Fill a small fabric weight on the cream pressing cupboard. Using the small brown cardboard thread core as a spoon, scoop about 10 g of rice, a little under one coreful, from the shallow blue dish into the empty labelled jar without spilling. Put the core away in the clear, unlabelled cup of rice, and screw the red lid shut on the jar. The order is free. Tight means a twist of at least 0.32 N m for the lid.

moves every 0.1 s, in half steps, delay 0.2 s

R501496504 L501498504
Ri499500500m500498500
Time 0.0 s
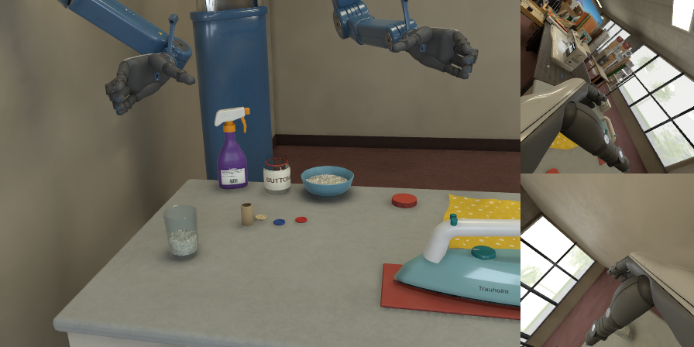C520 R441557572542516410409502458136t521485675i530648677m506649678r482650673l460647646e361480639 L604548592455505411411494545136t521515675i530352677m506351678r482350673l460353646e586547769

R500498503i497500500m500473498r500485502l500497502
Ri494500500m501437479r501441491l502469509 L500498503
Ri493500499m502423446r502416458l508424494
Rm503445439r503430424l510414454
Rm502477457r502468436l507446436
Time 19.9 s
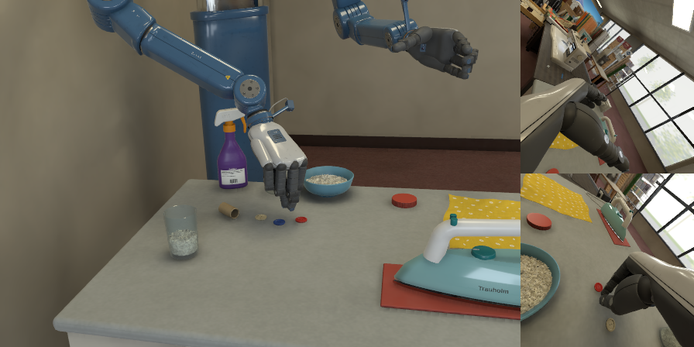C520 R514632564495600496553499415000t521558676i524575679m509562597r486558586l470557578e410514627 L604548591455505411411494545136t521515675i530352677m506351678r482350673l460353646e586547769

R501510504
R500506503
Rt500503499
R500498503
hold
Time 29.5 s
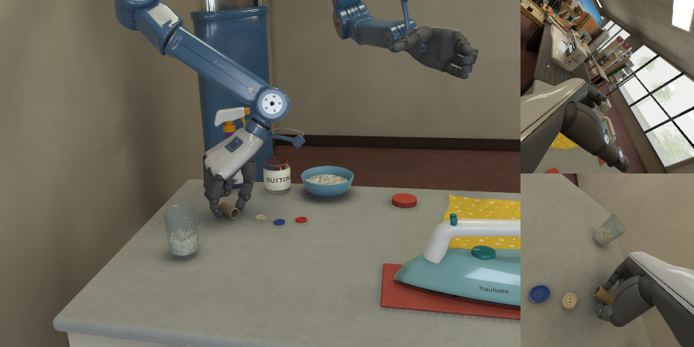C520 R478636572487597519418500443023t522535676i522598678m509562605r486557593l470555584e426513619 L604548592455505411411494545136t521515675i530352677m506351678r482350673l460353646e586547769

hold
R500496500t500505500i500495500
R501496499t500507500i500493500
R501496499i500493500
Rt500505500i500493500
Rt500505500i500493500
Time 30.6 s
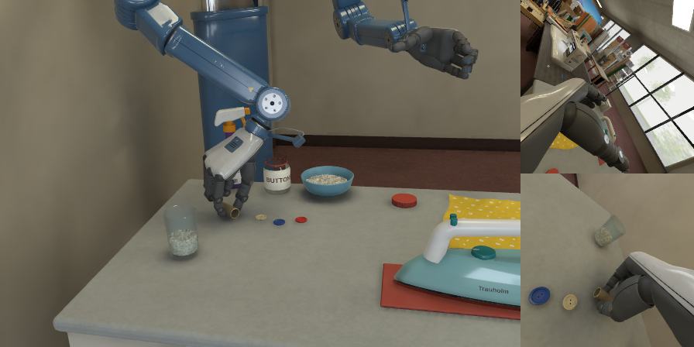C520 R478636571487597519418500443010t521543677i522586678m509562605r486557593l470556584e426512618 L604548592455505411411494545136t521515675i530352677m506351678r482350673l460353646e586548769

R504466504500498500500i504475491m500500495r500500496l501501496
R510464507500494503500r500500496
R520456509500484503500m500500496r500501496l501501497
R528452515500476506500m500500496r500501496l500501497
R538446516500470508500
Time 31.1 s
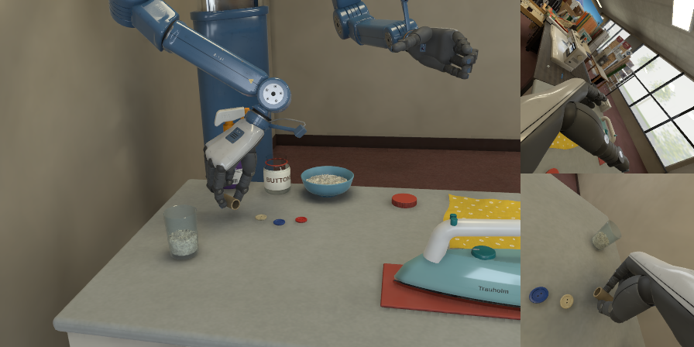C520 R479629571485597518419499441008t522545676i522586678m509563598r486557587l470557578e424511617 L604548592455505411411494545136t521515675i530352677m506351678r482350673l460353646e586548769

R545444521501466510500m500500496r500501496l500501497e519480479
R548442521501462510500m500500496r500501496l500501497
R548446521501460510500
R546458522500462511500m500501496r499502498l500501498
R546470522500462511500
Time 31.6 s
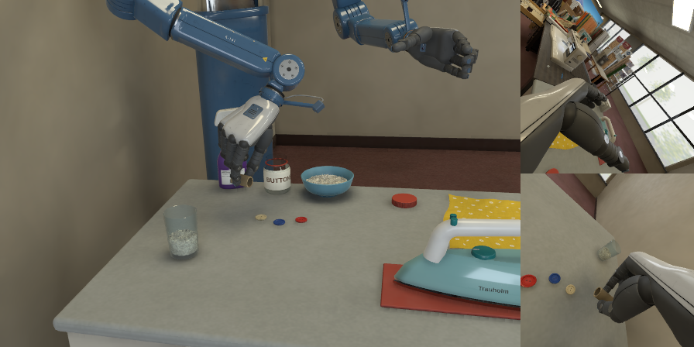C520 R488616575474596512440494420008t522545676i522586678m510563592r486559581l469559574e424506613 L604548591455505411411494545136t521515675i530352677m506351678r482350673l460353646e586547769

R546482522501462510500
R546492522501460510500e534494489
R546498522501462510500e536494488
R545498524500462511500e536496491
R546498522500462508500e531498492
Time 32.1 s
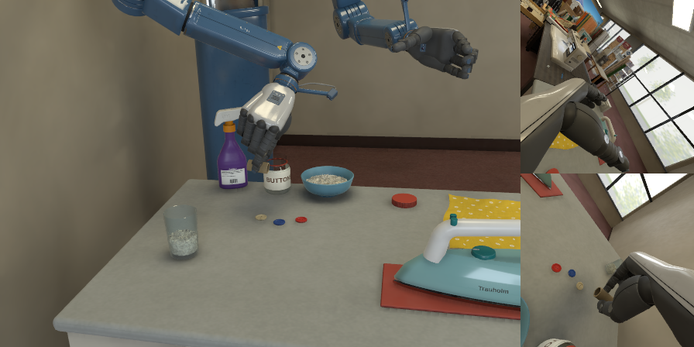C520 R500611579462592500474490404009t522545676i522586678m510564589r486560580l469560572e431503610 L604548592455505411411494545136t521515675i530352677m506351678r482350673l460353646e586547769

R543498522500462508500e528496495
R541500522500462508500e527496494
R543498522500460508500e527494494
R543500522500460508500e527494494
R542498524500462508500e527492494
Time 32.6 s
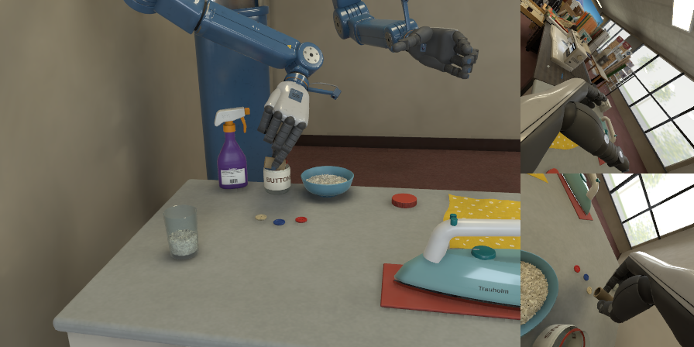C520 R510610583456589488505489401009t522545676i522586678m510564589r486560580l469560572e436502608 L604548592455505411411494545136t521515675i530352677m506351678r482350673l460353646e586547769

R542500524500462508500
R543500522500462508500
R541502522500462508500
R541500522501462507500
R541504522503462509500e524488491
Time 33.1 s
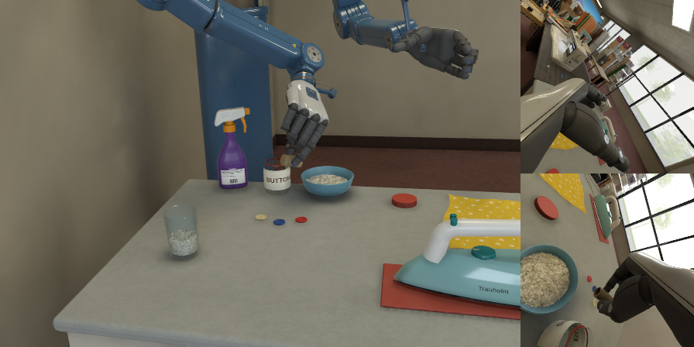C520 R521611587455585472538491408009t522545676i522586678m510564589r486560580l469560572e443501607 L604548592455505411411494545136t521515675i530352677m506351678r482350673l460353646e586547769

R541508522501462510500e529486489
R541510519500462508500e528488492
R539510521501462507500e523490495
R539510521501462507500e521488493
R536510521501464507500
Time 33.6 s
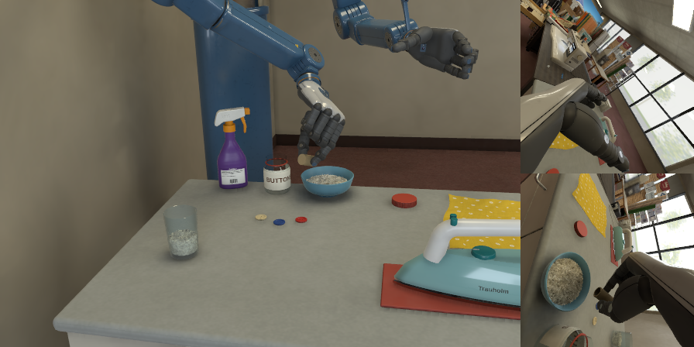C520 R533613591460581457570496428009t522545676i522586678m510564589r486560580l469560572e450498605 L604548592455505411411494545136t521515675i530352677m506351678r482350673l460353646e586547769

R524504513501476504500
hold
hold
hold
hold
